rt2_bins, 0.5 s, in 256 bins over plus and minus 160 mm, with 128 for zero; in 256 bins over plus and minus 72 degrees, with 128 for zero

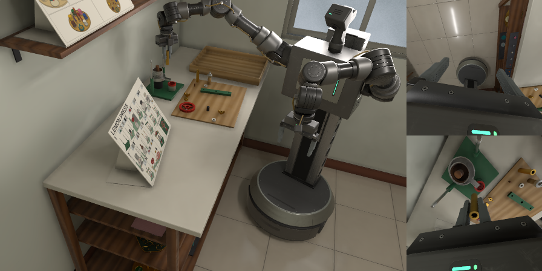R 358 -771 223, 0 1 -100, -95 31 0, 18. L 607 102 234, 0 0 -100, 0 -100 0, 110. Base. Camera 1576 373 1001, -64 -46 -62, -61 79 5

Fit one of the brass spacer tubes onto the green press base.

0 171 103 163 128 128 127 255 128 128 128 128 128 128 0 128 128 128
